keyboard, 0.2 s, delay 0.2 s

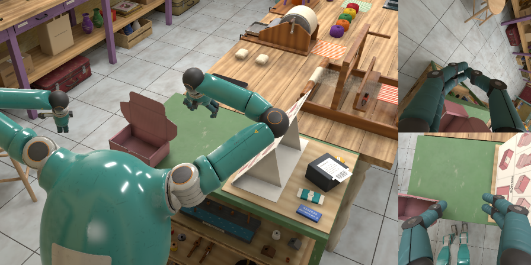R 33 921 1256, 15 88 46, 94 0 -33, 66, tips 0 -42 146, 12 41 147, -12 41 147. L -532 1062 1321, -20 87 45, -15 -48 86, 0, tips 0 7 145, 12 -2 146, -12 -2 146. Base. Camera 2057, 1 63 77, 100 -2 0

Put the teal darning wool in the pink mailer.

R> d35 r15 s18 e3 z3 L> d1 r1 e8 j1
